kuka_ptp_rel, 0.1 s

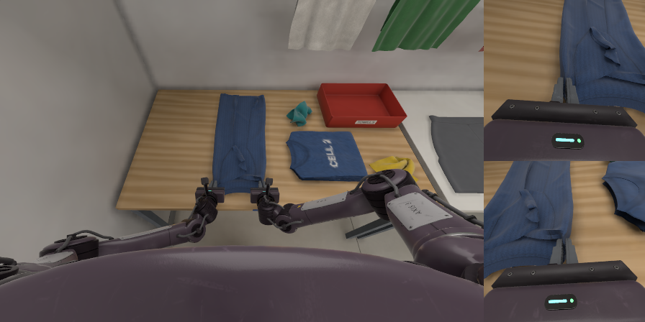R joints 49 23 -127 78 32 -58 -82, 483 -88 46, 79 0 -61, 0 -100 0, 6. L joints 17 30 -80 79 39 -36 54, 485 126 45, 79 0 -61, 0 -100 0, 5. Torso joints 944. Base. Head 0 58. Camera 124 1 820, 53 0 -85, 0 -100 0

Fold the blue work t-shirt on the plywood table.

R: PTP_REL {A1 0.86, A2 1.34, A3 0.95, A4 2.79, A5 -1.13, A6 -0.96, A7 -0.56}
R: GRIP(7.1)
L: PTP_REL {A1 -0.05, A2 1.50, A3 0.71, A4 3.17, A5 -0.90, A6 -1.89, A7 -0.56}
L: GRIP(0.0)
